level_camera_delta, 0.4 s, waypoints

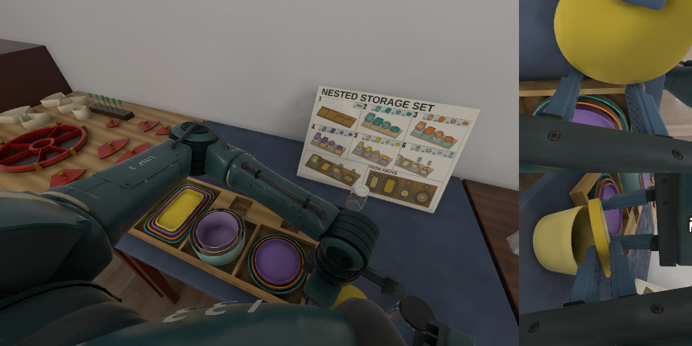R 190 433 91, -72 37 58, -29 -93 24, 11. L 122 467 145, 1 100 0, -63 0 -78, 44. Base. Head 24 43. Camera 518, 0 68 73, 100 0 0

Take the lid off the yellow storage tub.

R500496500501500500489 L497496503501499501500 B500500500
